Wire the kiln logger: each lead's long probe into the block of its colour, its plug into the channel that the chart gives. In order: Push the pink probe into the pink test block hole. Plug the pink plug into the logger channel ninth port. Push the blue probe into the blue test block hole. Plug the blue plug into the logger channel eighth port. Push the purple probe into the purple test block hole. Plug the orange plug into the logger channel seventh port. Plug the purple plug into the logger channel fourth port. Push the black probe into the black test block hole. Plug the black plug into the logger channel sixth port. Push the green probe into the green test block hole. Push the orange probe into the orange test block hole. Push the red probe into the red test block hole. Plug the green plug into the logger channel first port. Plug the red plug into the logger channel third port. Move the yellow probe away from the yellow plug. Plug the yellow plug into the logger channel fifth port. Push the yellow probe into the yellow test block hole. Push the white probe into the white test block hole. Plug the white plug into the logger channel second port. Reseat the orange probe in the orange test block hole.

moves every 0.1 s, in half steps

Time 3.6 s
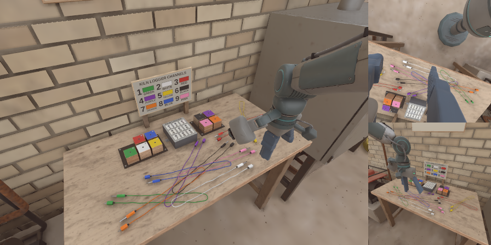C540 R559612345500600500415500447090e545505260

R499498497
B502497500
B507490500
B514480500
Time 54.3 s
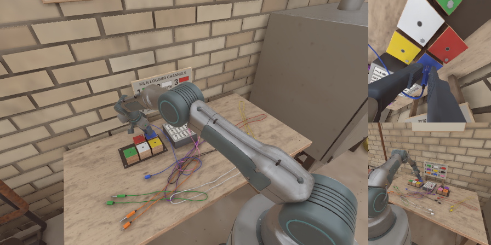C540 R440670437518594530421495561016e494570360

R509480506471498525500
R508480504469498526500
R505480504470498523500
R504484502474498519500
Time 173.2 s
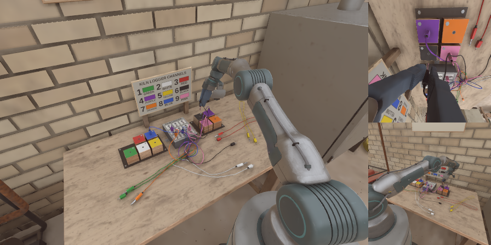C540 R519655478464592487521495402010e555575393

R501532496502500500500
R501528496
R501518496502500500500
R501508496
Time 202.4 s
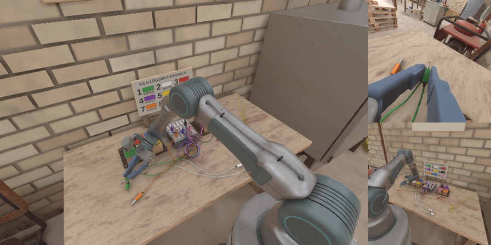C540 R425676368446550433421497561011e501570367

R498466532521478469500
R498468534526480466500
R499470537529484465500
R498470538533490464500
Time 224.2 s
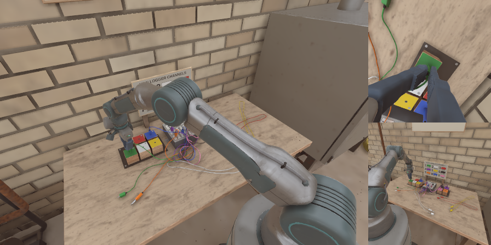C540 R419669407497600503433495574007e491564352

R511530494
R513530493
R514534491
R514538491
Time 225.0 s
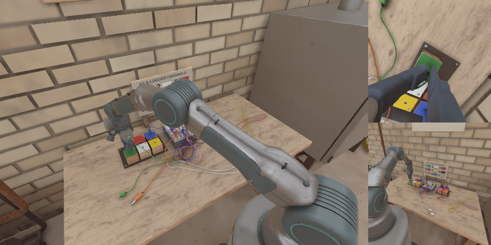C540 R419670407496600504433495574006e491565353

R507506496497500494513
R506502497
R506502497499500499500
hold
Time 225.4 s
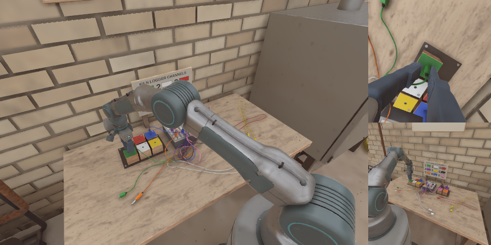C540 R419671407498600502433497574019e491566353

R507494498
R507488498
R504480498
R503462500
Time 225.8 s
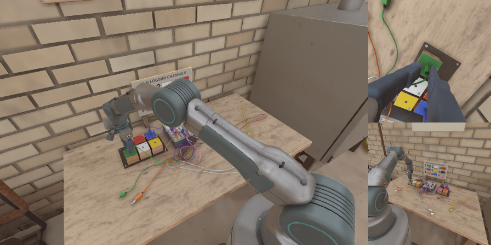C540 R419669407498600502433497574019e491565352

R501444499500498500500
R505432488494496503500
R512434473487492505500
R519458454475484509500
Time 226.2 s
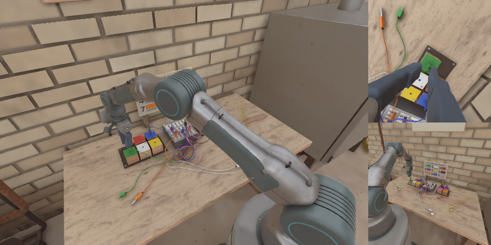C540 R420657404496600499431498572019e494558351

R523486439463476515517
R527510427456474518500
R527514422455474522522
R528516419455476525500
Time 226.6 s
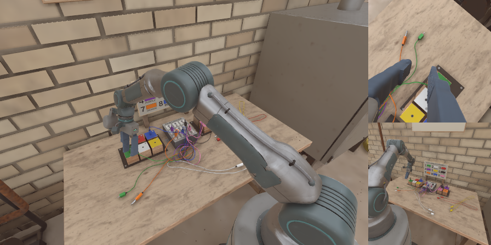C540 R425658388486593467418508556041e498554354

R528518419457480529500
R528522420456486532500
R528524423458490534500
R527526423459494533500
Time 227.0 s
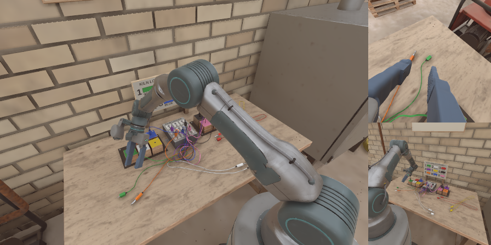C540 R430662374474578443412504547041e502554358

R527528424462498534500
R526532427465502535500
R526534430468506534500
R523534439471512531500
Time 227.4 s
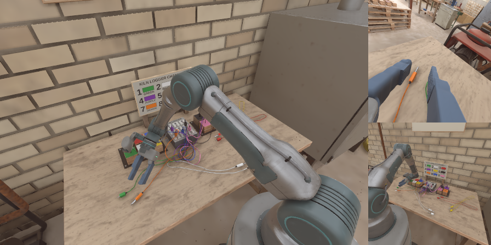C540 R435670358455550426413493549041e503560363

R520534448476514526500
R516532463485510517500
R512528476492504508500
R505518486
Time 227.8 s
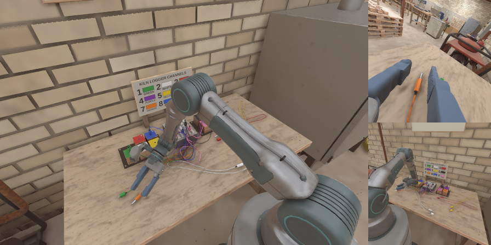C540 R437676351446538425417489555041e503567367

R503510492
R503502496500500500500
hold
R502498500
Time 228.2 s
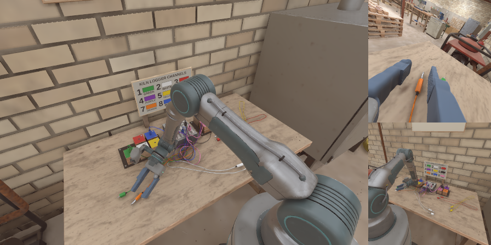C540 R437677350445537425417489555041e502568367

R502498500
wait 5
R500498500
hold
hold
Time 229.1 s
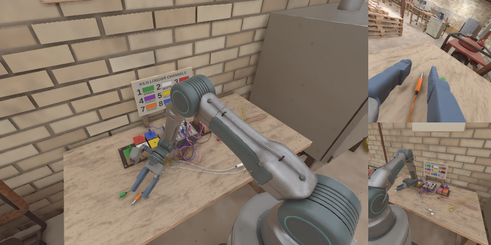C540 R437677351446537425417489555041e502569367

hold
R502504498500502500479
R504512501500504500500
R504524501500504500500
R502532502500504500500
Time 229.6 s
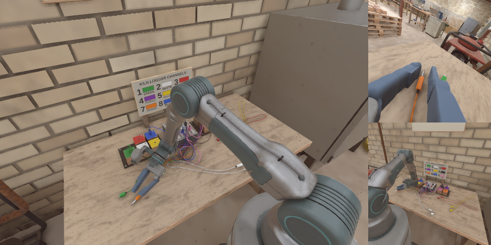C540 R437680351444537426418489556020e502571368

R502534500
R502528500
R502516498
R502510498500500500495
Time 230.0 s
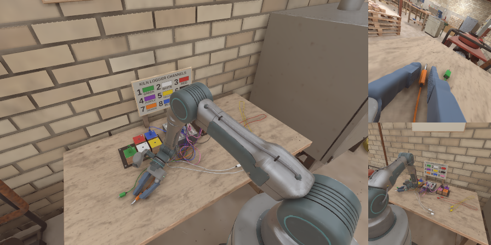C540 R437687351444537426419489557020e501576369

R502506500
R502504500
hold
R502502498502502500485
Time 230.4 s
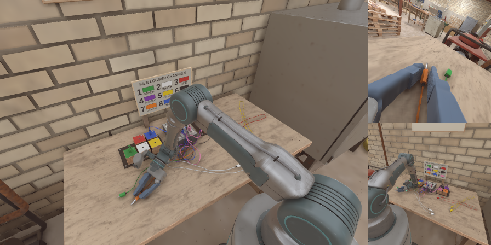C540 R437687351444537426419490557015e501577369

hold
R502502498500500500500
hold
hold
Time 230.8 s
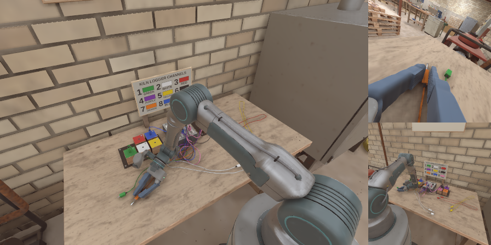C540 R437687351443537426419489557011e501577369

hold
R504500501
R506494503
R513486510502500498500
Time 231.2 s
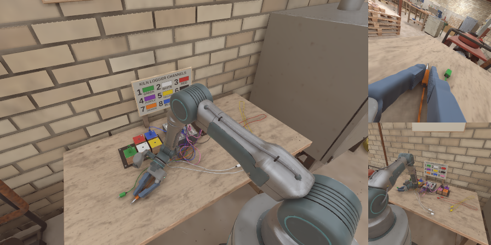C540 R437687351443537427419489557010e501577369

R522476519502500498500
R537468532505498492500
R548464546507498485500
R563460561512498478500
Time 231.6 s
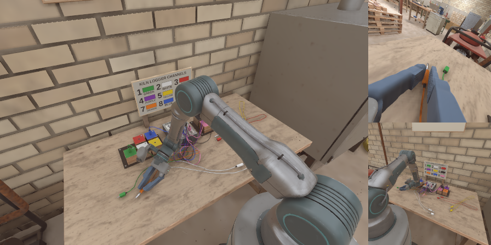C540 R442683356445541427418491557010e506569371

R571458573516498475500
R581458582520498472500
R586458588521498470500
R588460592523500468500
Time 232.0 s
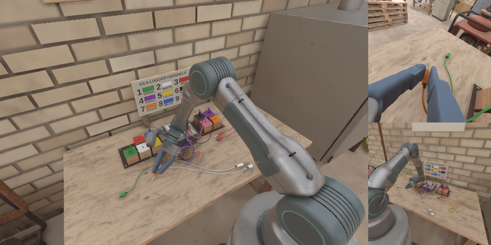C540 R459674374456560434417501556010e517556372

R588462595525502466500
R589462595528504467500
R590462597530504467500
R591464598531506468500
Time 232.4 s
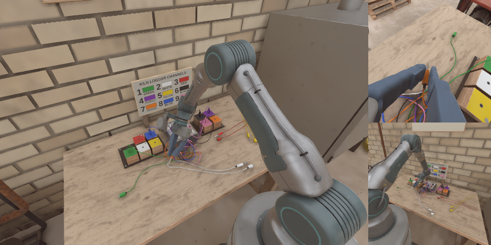C540 R475667392468578446419508559010e528544371

R588466601531508466500
R589466601532510467500
R588466601533510468500
R589466601534510469500
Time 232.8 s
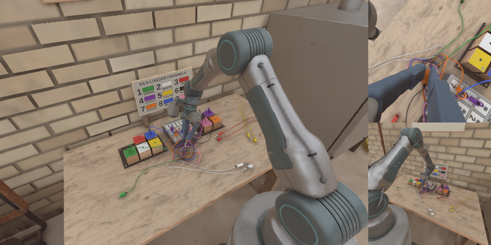C540 R496660415486594468427512567010e535538369

R589468601535512469500
R589468604536512470500
R590470604535512470500
R586472605535512472500
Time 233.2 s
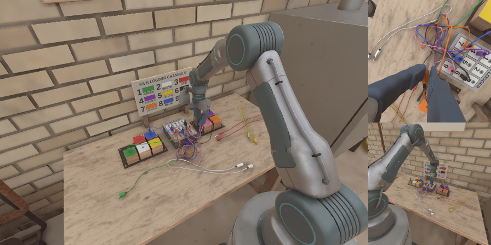C540 R514654436504600491435510575010e540535368

R584474606536514472500
R582476606537514476500
R577480601537512475500
R565488591532510479500
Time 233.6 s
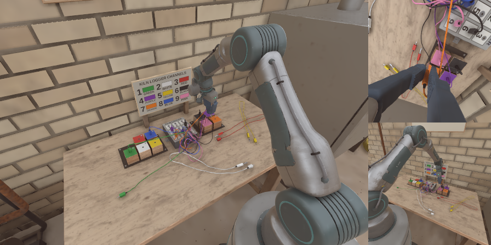C540 R531649458522597513444501583010e543537371

R549498580526508484500
R530506559517504489500
R516510539
R504508519506500499500
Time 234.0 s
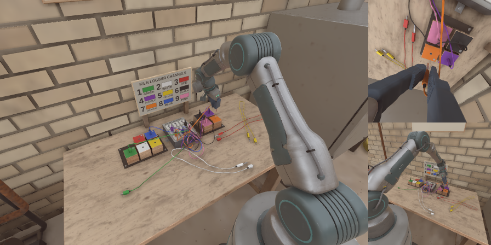C540 R539650471530593524447496584010e543543376

R500506507
R499500502
hold
hold
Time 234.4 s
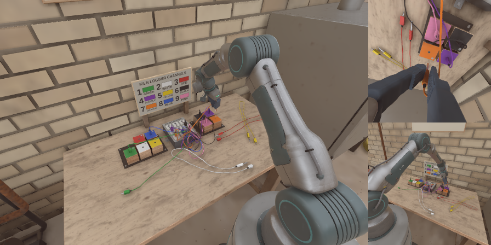C540 R539652473530592525447495584010e543544377

hold
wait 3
R497496493
hold
R498496496
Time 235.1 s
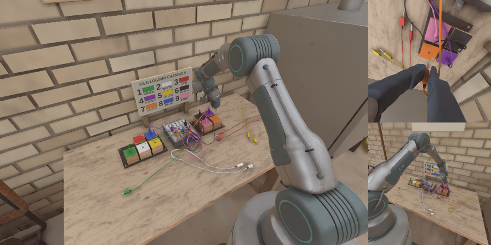C540 R538651472530592525446494584010e543544376

hold
hold
R499502497
R499508497
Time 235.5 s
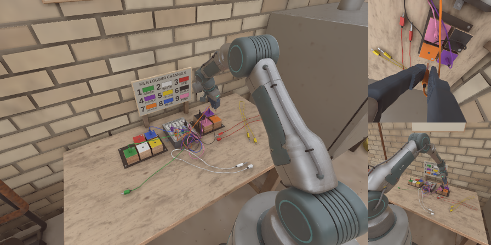C540 R538652472530592525447495584010e543544377

R499520497498500499500
R500530496
R500534496
R499528497
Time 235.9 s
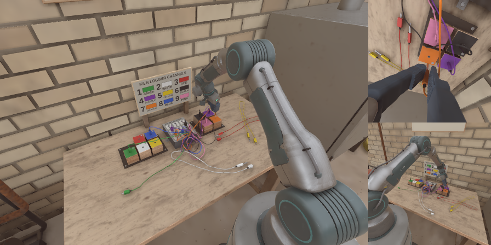C540 R539659472530592524447496584010e542547379

R499516497500500500500
R499508497
hold
hold
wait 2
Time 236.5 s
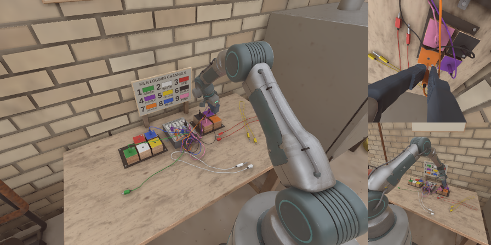C540 R538661472530592524447496584010e542549380

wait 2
R502502497
R502506497499500502500
R502514497
R500518496
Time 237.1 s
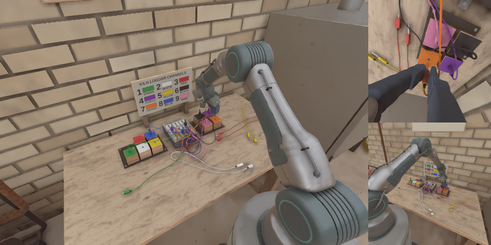C540 R539662472529593523446496584010e542550380

R499518494
R498516496
R499514497
R499514497
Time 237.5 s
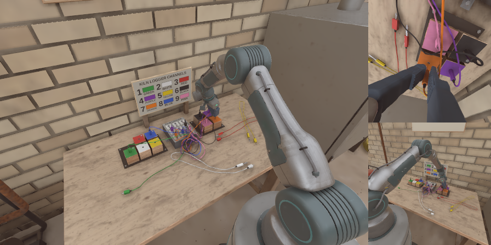C540 R539667472529593523447496584010e542552381

R499514497
R499514497500502500510
R499508497500502500506
R499502497500500500500
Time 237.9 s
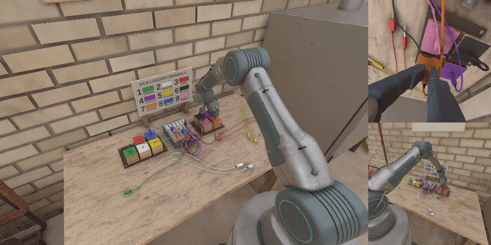C540 R539669472530593523447496585011e542554382

hold
R502498497499500502500
R504492498493500512500
R506486499485498524500
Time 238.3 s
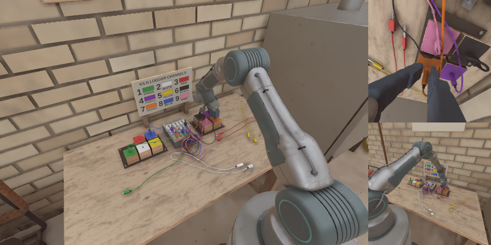C540 R539670472527594521447496585016e543554383

R504480500480498532500
R504480500478498534500
R503482499481500530500
R502482501483500527500
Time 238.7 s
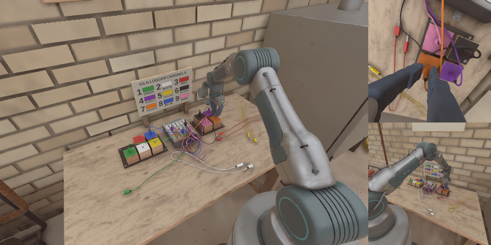C540 R540667473506600508447497585016e551555385

R500486500491500518500
hold
R499494497
R501494498500500500484
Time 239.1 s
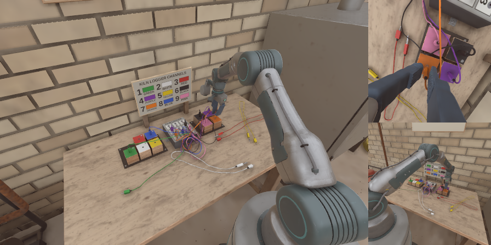C540 R540666473498600503447496585016e554557386

hold
hold
hold
hold
